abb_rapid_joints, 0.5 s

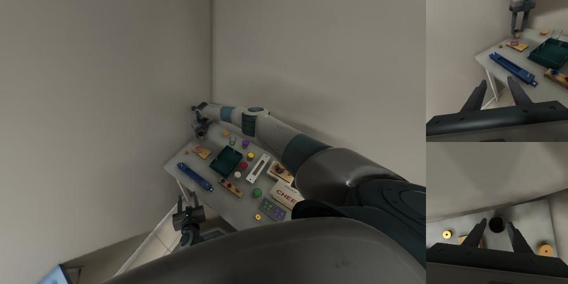R joints 64 11 -88 42 -109 59 -161, 784 -133 46, 19 5 -98, 28 -96 0, 61. L joints -14 15 -58 121 -51 -71 62, 373 40 78, 81 0 -58, 0 -100 0, 60. Torso joints 919. Base. Camera 127 -21 816, 58 -18 -79, -29 -96 0
T_ROB_R: MoveAbsJ [64.2,11.3,-88.2,42.4,-109.3,58.6,-160.7], vmax, fine, tool0;
T_ROB_R: g_MoveTo 60.8;
T_ROB_L: MoveAbsJ [-14.2,15.5,-57.5,120.8,-50.8,-71.2,62.0], vmax, fine, tool0;
T_ROB_L: g_MoveTo 60.2;
Set_torso [918.5];
Set_base [0.0,0.0,0.0];

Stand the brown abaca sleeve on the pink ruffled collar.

T_ROB_R: MoveAbsJ [63.8,10.4,-88.2,40.2,-109.2,57.7,-161.8], vmax, fine, tool0;
Set_base [-0.1,0.1,0.0];
